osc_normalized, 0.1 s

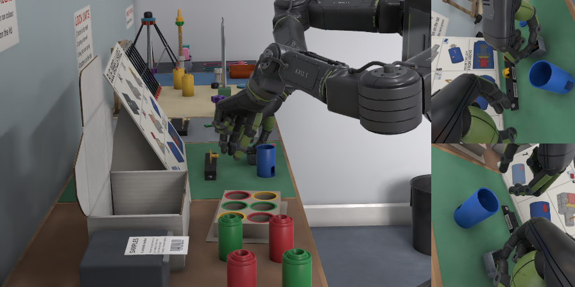R 451 -16 23, 17 -10 -98, 73 68 6, 0, tips 18 39 106, 19 53 108, 6 43 72, -10 40 64, -22 39 58. L 491 119 70, 31 14 -94, -42 91 0, 27, tips 15 -26 124, 23 -68 125, 7 -68 125, -10 -40 66, -22 -39 60. Base. Camera 504 1505 486, 2 -96 -28, -100 -1 -2

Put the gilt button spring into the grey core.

[0.000, 0.000, 0.000, -0.045, -0.037, 0.001, 1.00, 0.000, 0.000, 0.000, 0.000, 0.000, 0.000, 0.000, 0.000, 0.000, 0.000, 0.000, 0.000, 0.000, 0.000, 0.000, 0.000, 0.000, 0.000, 0.000, 0.000, 0.000, 0.42, 0.000, 0.000, 0.000, 0.000, 0.000, 0.000, 0.000, 0.000, 0.000, 0.000, 0.000, 0.000, 0.000, 0.000, 0.000, 0.000, 0.000, 0.000]
